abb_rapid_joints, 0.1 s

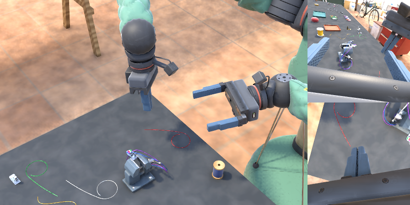R joints 121 57 -113 112 -69 79 111, 713 -278 925, 3 16 -99, 87 49 11, 1. L joints 101 31 -98 133 9 -67 -84, 671 -118 987, 83 -54 -11, -54 -84 0, 110. Torso joints 442. Camera 1305 328 1724, -52 -51 -68, -70 71 0
T_ROB_R: MoveAbsJ [121.3,56.8,-113.1,111.6,-69.0,78.8,110.6], vmax, fine, tool0;
T_ROB_R: g_MoveTo 1.3;
T_ROB_L: MoveAbsJ [101.4,30.9,-98.1,132.8,8.9,-67.3,-84.0], vmax, fine, tool0;
T_ROB_L: g_MoveTo 110.0;
Set_torso [442.4];

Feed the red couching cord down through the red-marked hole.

T_ROB_R: MoveAbsJ [120.2,56.2,-115.5,115.7,-74.6,81.0,105.9], vmax, fine, tool0;
T_ROB_R: g_MoveTo 15.0;
T_ROB_L: MoveAbsJ [101.5,30.8,-98.1,132.7,9.0,-67.3,-84.0], vmax, fine, tool0;
